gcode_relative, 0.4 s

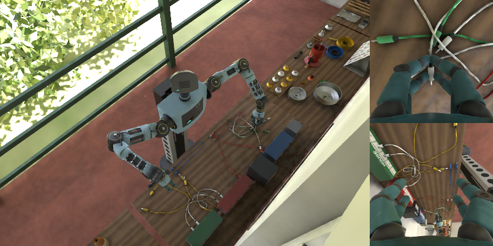R 298 -409 1137, 4 26 -96, -98 18 1, 88, tips 19 -52 131, 19 52 131, -19 52 131, -19 -52 131. L 364 453 828, 12 -20 -97, -85 -52 0, 0, tips 19 3 132, 19 -8 132, -19 -12 131, -19 11 131. Base. Camera 776 -667 2594, -40 35 -85, 72 69 -5

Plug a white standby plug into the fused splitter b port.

T1 G91 G1 X-0.4 Y0.0 Z0.1
T2 G91 G1 X-12.4 Y17.7 Z-7.1 A6.7 B4.0 C0.2 S0.0
T2 M100 (thumb) 0.0 0.6 0.6
T2 M100 (index) 0.0 -0.9 1.1
T2 M100 (middle) 0.0 -0.7 1.1
T2 M100 (ring) 0.0 0.7 1.1
